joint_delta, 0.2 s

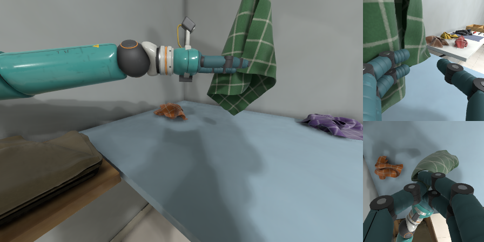R joints 139 49 -73 73 99 -104 -171, 561 -84 403, 34 -2 -94, -64 -74 -22, 0, tips 0 0 143, 12 1 147, -12 -5 143. L joints 67 50 -46 106 -57 19 -145, 523 -55 189, 23 -97 -4, -97 -23 0, 36, tips 0 27 145, 12 -26 147, -12 -26 147. Torso joints 423. Base. Head 10 22. Camera 193 16 173, 91 16 -38, 17 -98 0

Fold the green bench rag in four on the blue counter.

R500500500500500500499500t500522485i500478486m500485491 L493460539447521567458501t500500500i500500500m500500500 B500500500
